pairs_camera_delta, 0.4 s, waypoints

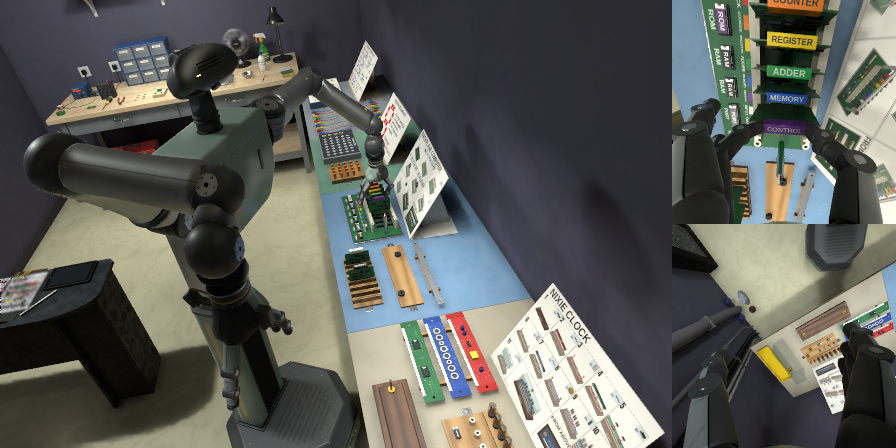R -130 219 753, 13 79 59, 34 -60 73, 126, tips 0 -75 145, 23 74 147, 0 74 147, -23 74 147. L 174 -114 1909, 12 80 59, 98 -17 3, 44, tips 0 33 144, 23 -78 145, 0 -29 146, -23 -77 145. Base. Camera 1188, -13 -79 -59

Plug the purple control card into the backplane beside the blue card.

R: position x=+0 y=+0 z=+0 | L: position x=+1 y=+10 z=+7 grip=-15 thumb thumb_x=+0 thumb_y=-19 thumb_z=-5 index index_x=+0 index_y=+0 index_z=+0 middle middle_x=+0 middle_y=+30 middle_z=-11 ring ring_x=+0 ring_y=-1 ring_z=+0 | base forward=+0 left=+0 turn_left=+0.0
